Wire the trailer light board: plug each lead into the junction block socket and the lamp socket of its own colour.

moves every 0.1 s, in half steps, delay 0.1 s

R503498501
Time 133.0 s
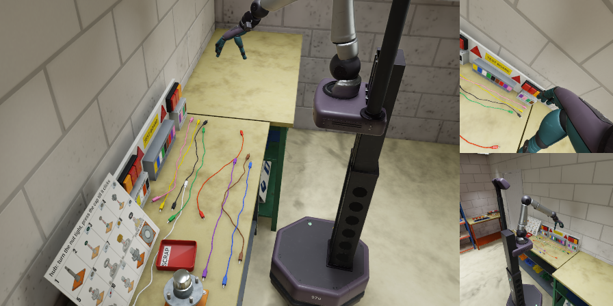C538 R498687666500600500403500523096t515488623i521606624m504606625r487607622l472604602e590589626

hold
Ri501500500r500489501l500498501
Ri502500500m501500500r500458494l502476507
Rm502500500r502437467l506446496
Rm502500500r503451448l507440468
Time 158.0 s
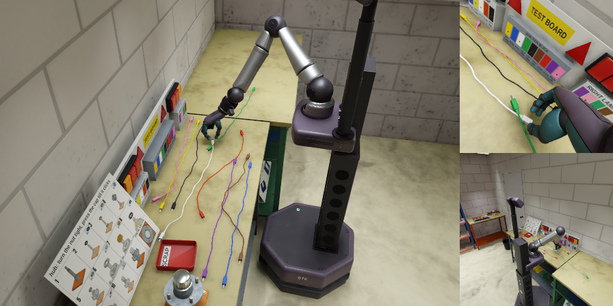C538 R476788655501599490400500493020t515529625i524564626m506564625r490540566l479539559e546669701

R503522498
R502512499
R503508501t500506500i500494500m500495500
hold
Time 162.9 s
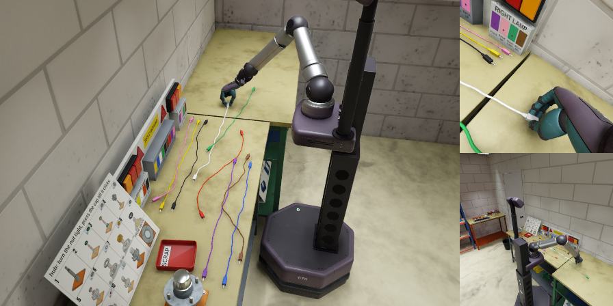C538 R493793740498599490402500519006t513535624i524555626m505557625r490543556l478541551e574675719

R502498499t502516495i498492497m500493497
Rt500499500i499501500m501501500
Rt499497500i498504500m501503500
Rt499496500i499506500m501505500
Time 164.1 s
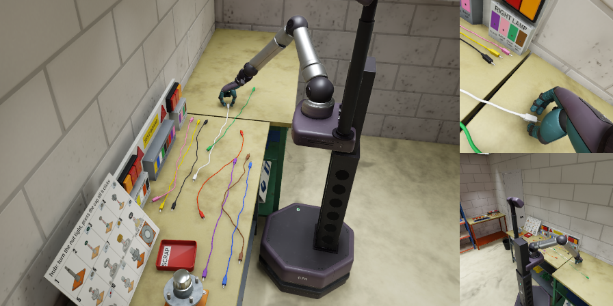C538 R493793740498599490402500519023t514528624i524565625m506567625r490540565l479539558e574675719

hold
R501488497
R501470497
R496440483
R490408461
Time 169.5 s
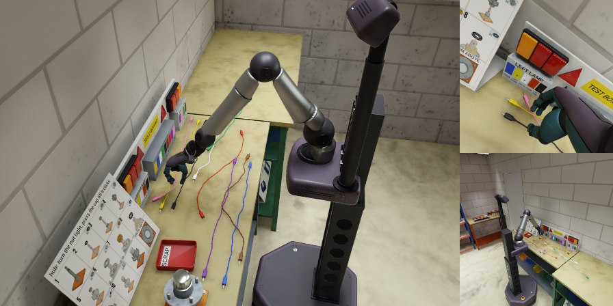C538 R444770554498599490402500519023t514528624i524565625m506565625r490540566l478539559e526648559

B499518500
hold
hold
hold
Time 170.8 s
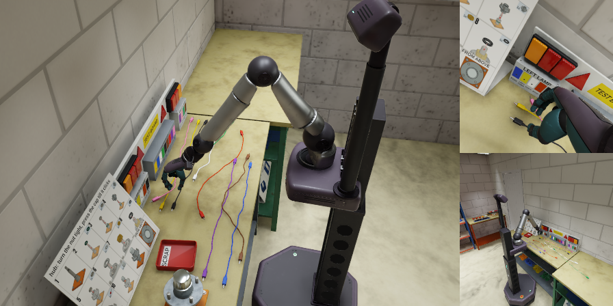C538 R443772549498599490402500519023t514528624i524565625m506565625r490540566l478539559e524649556

R498554501
R501542502
R501522502
hold
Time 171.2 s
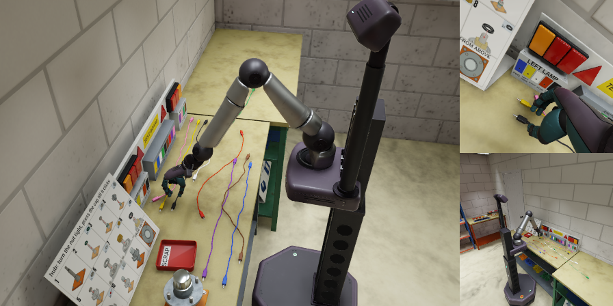C538 R443782550498599490402500519023t514528624i524565625m506565625r490540566l478539559e516655564

hold
hold
hold
R502506499
R498516497500498500500
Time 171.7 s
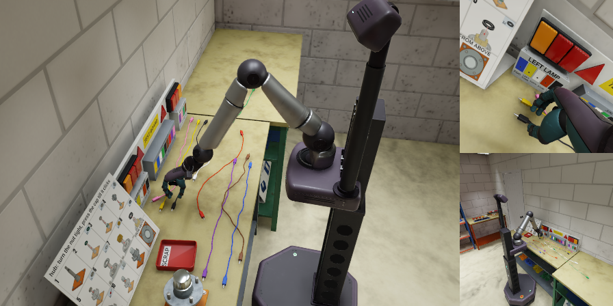C538 R443782550498599490402500519023t514528624i524565625m506565625r490540566l478539559e516656564

R494530495500494500500
R490540492
R492544491498494501500
R495540493
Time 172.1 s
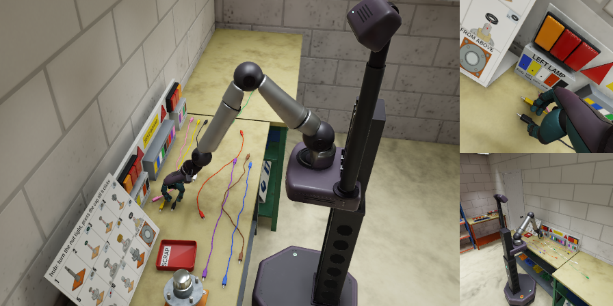C538 R441789548498599490401500516023t514528624i524565625m506565625r490540566l478539559e512661567

R498530497
R500520500
R501512502500500500500
Rt501505500i500495500m500496500
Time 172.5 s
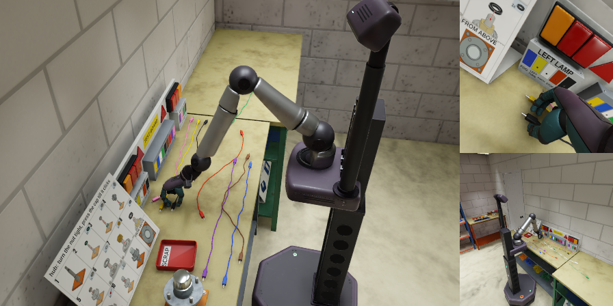C538 R441793548498599489401500515023t514528624i524565625m506565625r490540566l478539559e509664569

R503504501
R503502501t500505500i500495500m500496500
Rt500505500i500495500m500496500
Rm500496501
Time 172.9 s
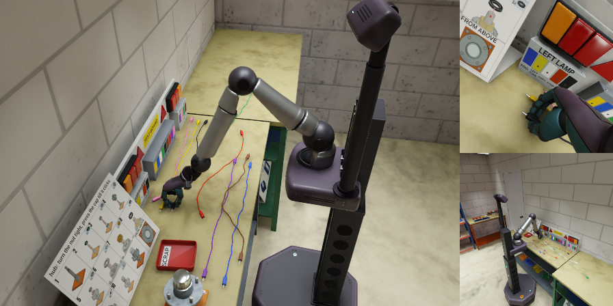C538 R441793548498599490401500515013t515533624i524560625m506561625r490540566l478539559e509665569

Rt500501500i499499500m500499501
Rt502515494i498492497m499495497r500500499l501500499
Rt503528487i497486494m499489494r500500497l501500497
Rt503528487m499488494
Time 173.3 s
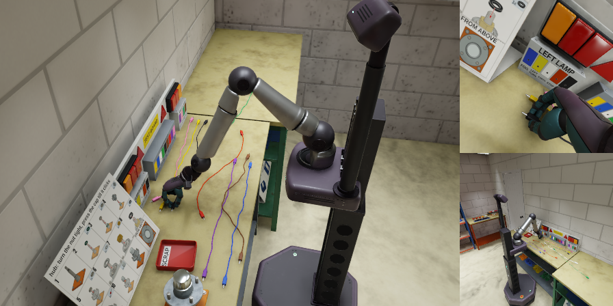C538 R441794548498599490401500515008t515536624i524558626m506559624r490540565l479539559e509665569

Rt503526489i497486494r500500497l501500497
Ri497485494r500500497
Rl501501498
Rt503524490i498486495m500489495r500500497l500500498
Rt503523490i498487495l500500498
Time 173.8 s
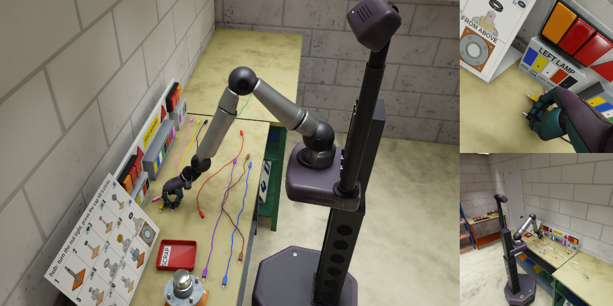C538 R441794548498599490401500515007t514536624i523558625m506559624r490540561l479539555e509665569

Rt503523491m500490496r500501497l500500498
Rt503522491l500501498
Rt503521492i499488495m499491496
Rr500501499l500501499
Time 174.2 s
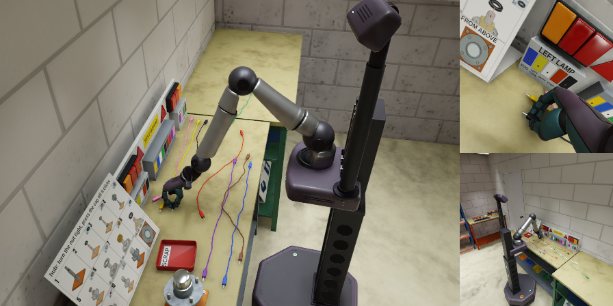C538 R441794548498599490401500515007t515536624i523558625m506559624r490541558l479540552e509665569

Rt502520492i498489496l500501499
R504492502500502500500r499501499
R506478501498508501500r499501499l500501500
R507464503496524501500
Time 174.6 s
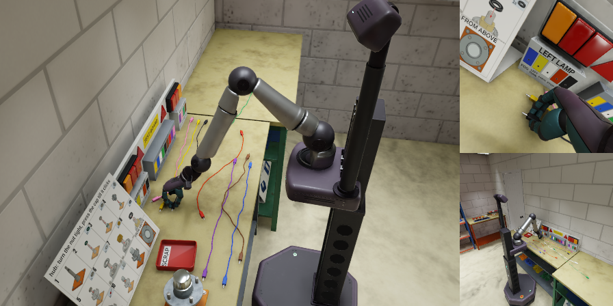C538 R441793548498599490401500516007t514536624i523558625m506559624r490542556l478541551e509664569

R506454505491544504500t503521492r500501499e526462450
R505452511486562505500e527464437
R501454519486574507500e524472440
R495460525486580507500e519480446
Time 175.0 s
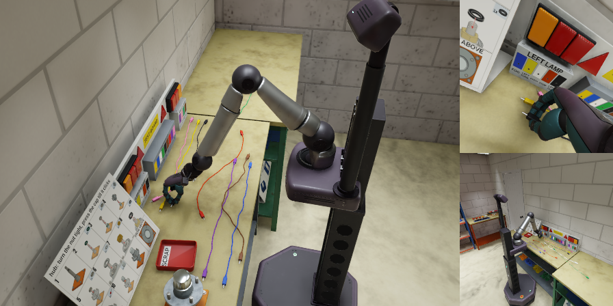C538 R441786548493599485408500539007t514536624i523558625m506559624r490543556l478542551e513659560

R490466531487582509500
R488470535488584511500
R487474538489584512500
R483478536490582514500
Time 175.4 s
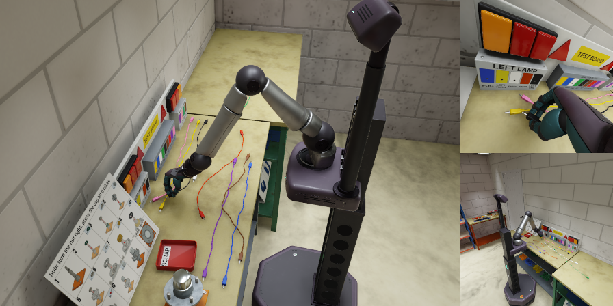C538 R439781552482597483431500572007t514536624i523558625m506559624r490543556l478542551e515657555

R482484534491582516500
R479492529494582516500
R477500523496582515500
R474512515499578516500
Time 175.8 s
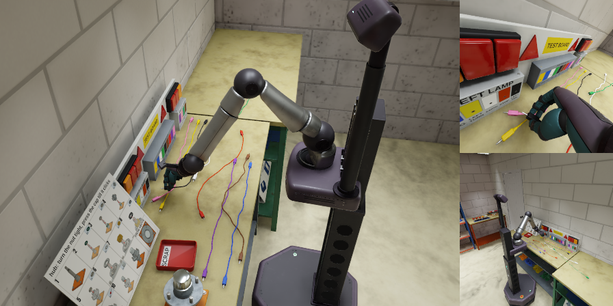C538 R435778559466594492477500597007t514536624i523558625m506559624r490543556l478542551e511662553

R471520510499568513500
R470524506501552512500
R473522507500532507500t502520493
R481518504
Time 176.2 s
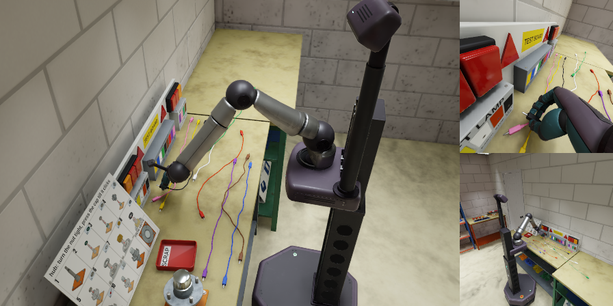C538 R430781561459591504511500599007t514536624i523558625m506559624r490543556l478542551e506669550

hold
hold
hold
Rt502518493m500492496
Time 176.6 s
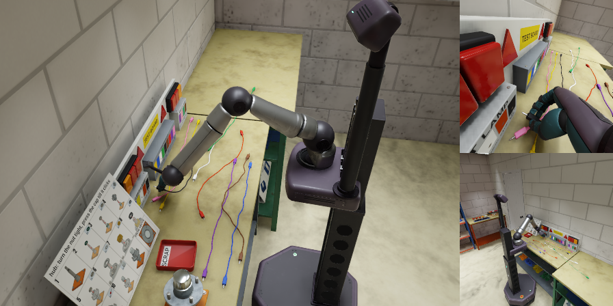C538 R427783561458591507517500598007t514536624i523558625m506559624r490543556l478542551e504673549

hold
hold
R493496505498502487500
R485492506496502473500
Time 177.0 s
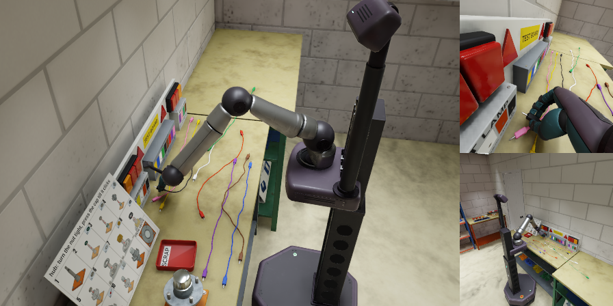C538 R427783561459591507517500598008t514536624i523558625m506559624r490543556l478542551e504673549

R475488510493502459500
R472486509490502451500
R474488508489500456500
R480492506492500467500
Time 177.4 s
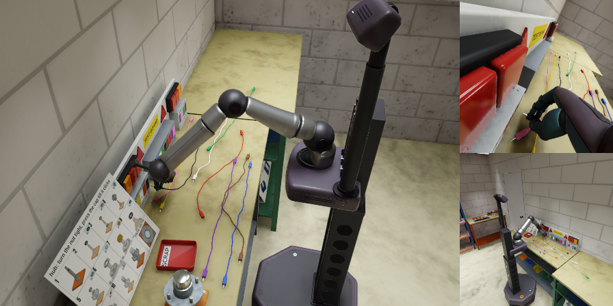C538 R423782562483598504519500598008t514536624i523558625m506559624r490543556l478542551e499681555

R486494505
R491496504
hold
R497498502
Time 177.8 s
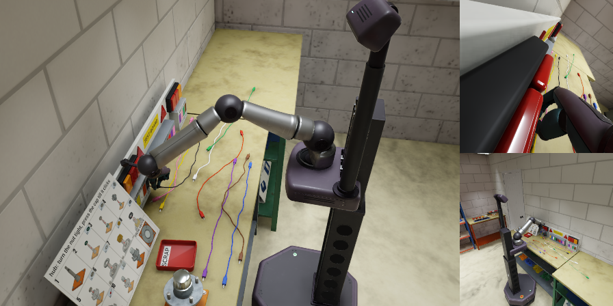C538 R421781563491600502518500598008t514536624i523558625m506559624r490543556l478542551e497685556

hold
R498498501
R498498501
R497498502
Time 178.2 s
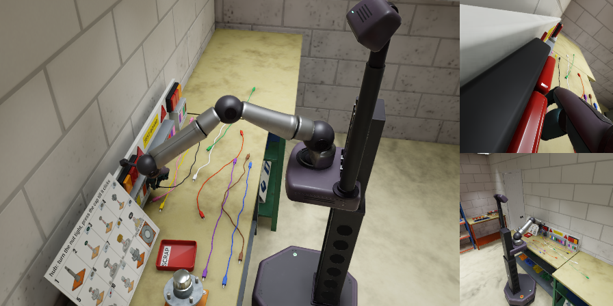C538 R421781563490600502518500598008t514536624i523558625m506559624r490543556l478542551e497686556

R495498503
R495498503
R495498503
hold
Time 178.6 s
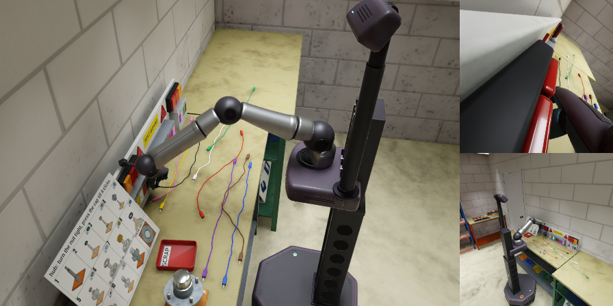C538 R420782563491600502518500598008t514536624i523558625m506559624r490543556l478542551e497687556

hold
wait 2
R497498499501500504500t505530486i498484493m499485493r500500501
R493498500500500507500t507540477i496478490m499480489
R487498502t507541476i496478489
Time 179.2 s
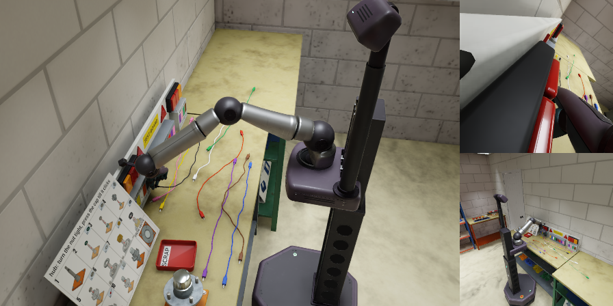C538 R420782563490600502519500598007t514536624i523558625m506559624r490543556l478542551e497687556

R485496503501500504500t507541476m499479488r500500499
R481494504
R479494505i496477489
hold
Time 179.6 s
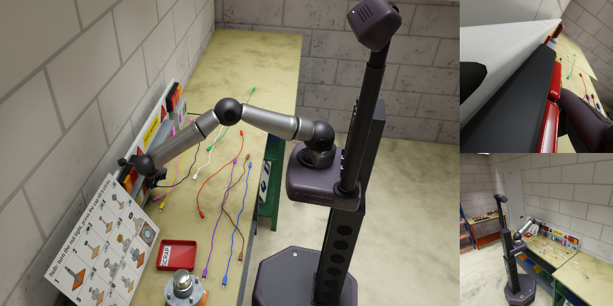C538 R418782563488599502519500598006t513537624i523558625m507559624r490543556l478542551e496688556

R486494505
Rt509542475m497480489
hold
hold
